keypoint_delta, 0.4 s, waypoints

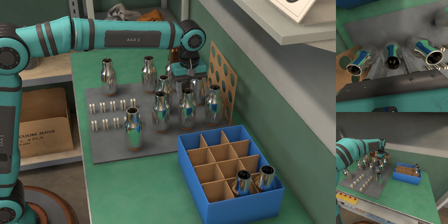R 71 783 1178, 0 100 0, -97 0 -26, 54. Base. Camera 937, 0 59 81, 100 0 0

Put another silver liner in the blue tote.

R500500499477500495523500507 B500500500
